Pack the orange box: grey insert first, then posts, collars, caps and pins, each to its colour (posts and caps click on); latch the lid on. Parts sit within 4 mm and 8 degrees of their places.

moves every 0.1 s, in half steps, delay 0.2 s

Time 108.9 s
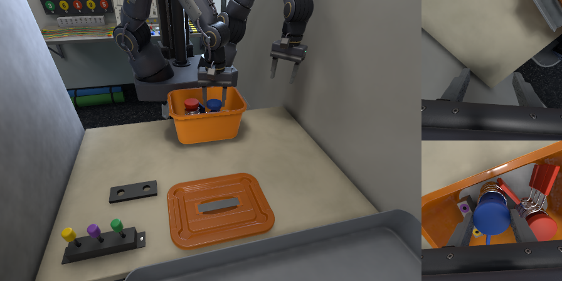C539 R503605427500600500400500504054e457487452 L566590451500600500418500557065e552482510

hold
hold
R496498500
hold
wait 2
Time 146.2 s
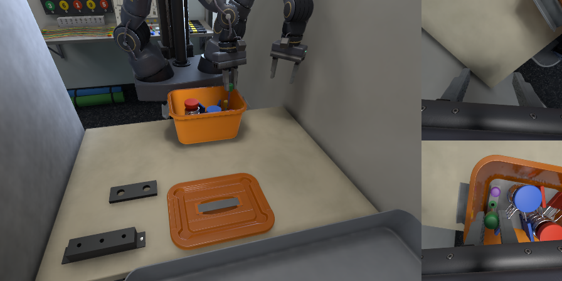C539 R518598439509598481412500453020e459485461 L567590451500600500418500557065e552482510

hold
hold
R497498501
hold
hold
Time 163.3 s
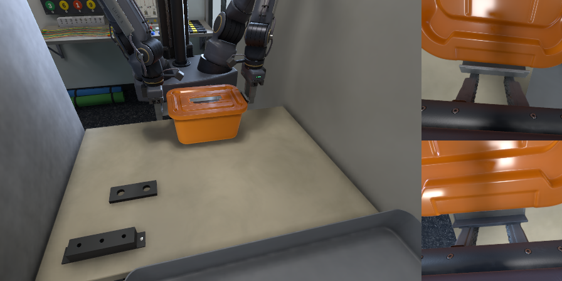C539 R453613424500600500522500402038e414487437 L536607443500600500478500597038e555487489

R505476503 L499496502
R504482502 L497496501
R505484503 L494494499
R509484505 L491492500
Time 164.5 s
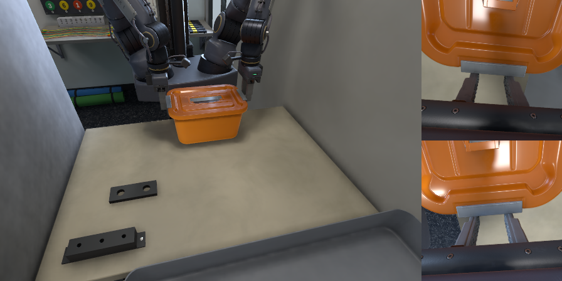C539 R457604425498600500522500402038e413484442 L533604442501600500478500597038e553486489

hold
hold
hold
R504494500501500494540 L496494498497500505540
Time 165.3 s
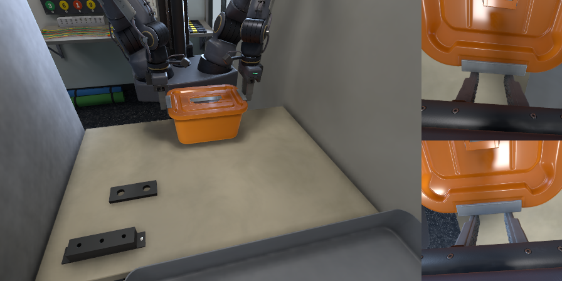C539 R456603425499600500523500403038e409483446 L535603443501600500478500598049e554485493

R483426498500500500540 L516426504500498500539
R489426499500500500538 L509426505500500500500
R494440499 L505438503
R496460500 L504460502
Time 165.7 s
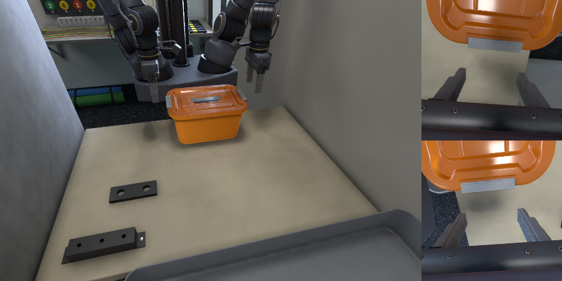C539 R451589424500600500522500403089e400480459 L539589444500600500478500597086e551482506

R497474501 L502474501
R499488502 L499488502
hold
hold
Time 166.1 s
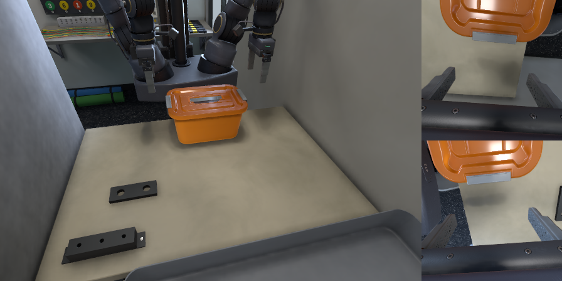C539 R450582424500600500522500402110e398480463 L540581444500600500478500598110e550481510

hold
hold
hold
hold
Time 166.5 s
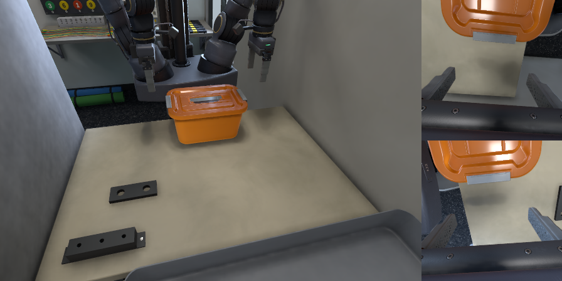C539 R451581423500600500522500402110e398480463 L540581444500600500478500598110e550481510

hold
hold
hold
hold
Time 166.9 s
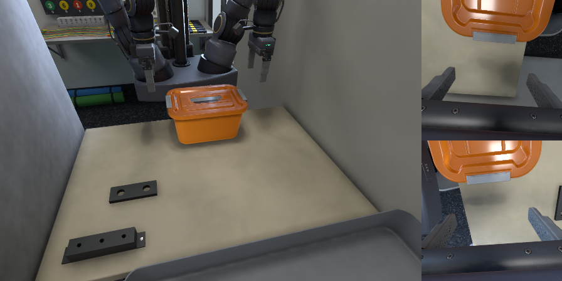C539 R450581423500600500522500402110e398480463 L540581444500600500478500598110e550481510

done
